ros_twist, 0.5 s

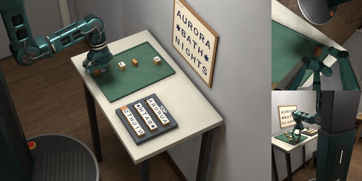R 312 111 43, -14 26 -95, -45 84 30, 39, tips 0 30 107, 23 13 153, -24 14 152. Base. Camera 391 -1190 1357, 4 67 -74, 100 -8 -2

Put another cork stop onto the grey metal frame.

twist: {linear: {x: 0.001, y: -0.001, z: -0.023}, angular: {x: 0.00, y: -0.01, z: 0.01}}
gripper: {position: 0.040}
thumb: {thumb_x: 0.000, thumb_y: 0.000, thumb_z: 0.000}
index: {index_x: 0.000, index_y: 0.000, index_z: 0.000}
middle: {middle_x: 0.000, middle_y: 0.000, middle_z: 0.000}
cmd_vel: {linear: {x: 0.000, y: 0.000}, angular: {z: 0.000}}
